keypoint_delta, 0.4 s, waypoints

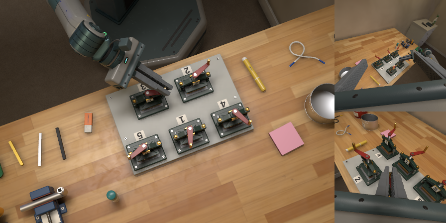R -21 1127 389, 74 60 -30, -38 0 -93, 7. L 336 743 637, -49 45 -75, -85 -41 31, 128. Camera 2064, -1 96 28, 100 2 0

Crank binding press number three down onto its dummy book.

R457501448498500493503499505 L498500500500500499501499499
